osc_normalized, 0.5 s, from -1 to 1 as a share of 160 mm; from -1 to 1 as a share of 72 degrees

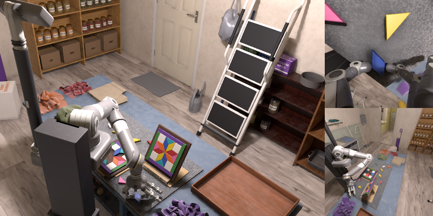R 159 -238 28, 2 -6 -100, 31 -95 6, 35, tips 0 -30 158, 30 125 156, 0 28 160, -30 125 157. Base. Camera -903 -674 1435, 79 25 -57, 34 -94 6

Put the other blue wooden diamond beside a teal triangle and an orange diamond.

[0.000, 0.000, 0.000, 0.000, 0.000, 0.000, 0.66, 0.000, -0.002, -0.006, 0.000, -0.006, 0.008, 0.000, -0.025, -0.007, 0.000, -0.017, 0.011, 0.000, 0.000, 0.000]
